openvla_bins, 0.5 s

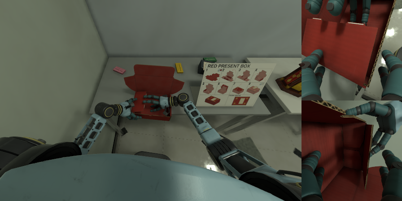R -12 24 669, -94 12 33, -35 -52 -78, 112, tips 18 -65 131, 19 64 131, -19 65 131, -19 -65 131. L -99 55 659, 53 4 85, 26 94 -21, 109, tips 19 63 131, 19 -61 131, -19 -63 131, -19 63 131. Base. Head 8 58. Camera 1433, 0 -53 -85

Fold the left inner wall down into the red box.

129 128 128 128 128 128 255 128 128 128 128 128 128 128 128 128 128 128 128 124 139 130 111 84 165 210 128 128 128 128 126 128 128 128 128 128 128 128 128 128 128 128 128
